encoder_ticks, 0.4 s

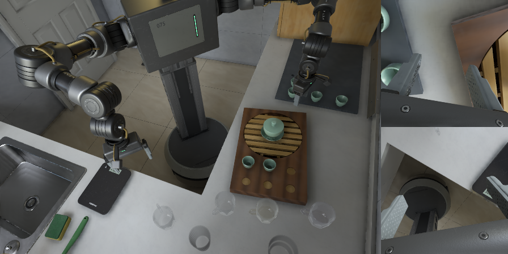R joints 120 38 -124 95 -73 22 143, 550 -344 296, 0 0 -100, 0 -100 0, 110. L joints 95 60 -118 109 -67 -5 -18, 439 428 109, 0 0 -100, 42 -91 0, 62. Torso joints 778. Base. Camera 1067 -204 1010, -62 10 -78, 35 92 -16
3415,2480,634,3131,1213,2299,3679,110,3127,2733,711,3291,1285,1988,1842,62,778,0,0,2048

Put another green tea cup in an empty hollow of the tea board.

3414,2480,634,3131,1214,2297,3679,110,3138,2958,686,3417,1267,1924,1736,62,779,0,0,2048
